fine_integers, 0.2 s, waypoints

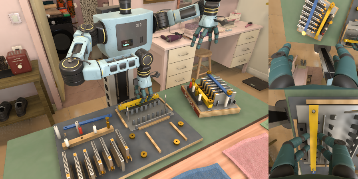R 357 -92 60, 0 -1 -100, 100 -9 0, 19, tips 19 -17 131, 19 18 131, -19 18 131, -19 -17 131. L 407 246 291, 0 0 -100, 0 -100 0, 112, tips 19 66 131, 19 -66 131, -19 -66 131, -19 66 131. Base. Camera 964 -510 607, -71 43 -56, 53 85 -3
35652,-9153,5991,23177,21139,-81,1882,1861,-1672,13082,1857,1830,13092,-1857,1780,13090,-1857,-1721,13098,40700,24638,29133,-31412,-6,37,11170,1857,6610,13104,1857,-6608,13104,-1857,-6608,13104,-1857,6613,13102,0,0,0

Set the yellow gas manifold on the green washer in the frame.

35691,-9230,8190,23129,21190,-90,2258,1861,-1792,13074,1857,1987,13076,-1857,1897,13077,-1857,-1837,13083,40668,24635,29151,-31413,-5,12,11170,1857,6610,13104,1857,-6608,13104,-1857,-6608,13104,-1857,6614,13101,2,-1,0
